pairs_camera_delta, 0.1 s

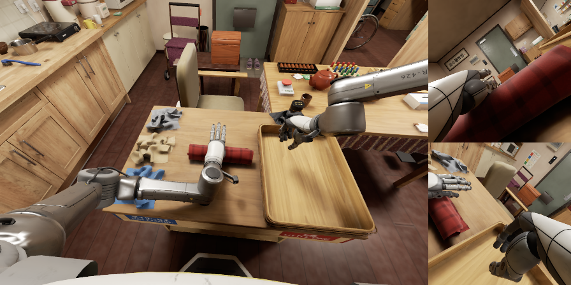R 273 0 650, 0 63 77, -31 -74 60, 26, tips 15 29 134, 25 71 136, 7 72 135, -11 72 132. L 25 36 782, 6 8 100, -8 99 -7, 43, tips 30 -101 105, 29 -155 105, 5 -166 110, -19 -156 105. Base. Camera 641, 0 -63 -78

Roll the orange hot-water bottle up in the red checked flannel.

R: position x=+0 y=+0 z=+0 grip=+1 thumb thumb_x=+0 thumb_y=-1 thumb_z=+0 index index_x=+0 index_y=+1 index_z=-1 middle middle_x=+0 middle_y=+0 middle_z=+0 ring ring_x=+0 ring_y=+0 ring_z=+0 | L: position x=+1 y=-3 z=+5 rotation rx=+0.2 ry=+0.0 rz=+0.0 grip=-2 thumb thumb_x=+0 thumb_y=-2 thumb_z=-2 index index_x=+0 index_y=+0 index_z=+0 ring ring_x=+0 ring_y=+0 ring_z=+0 | base forward=+0 left=+0 turn_left=+0.0
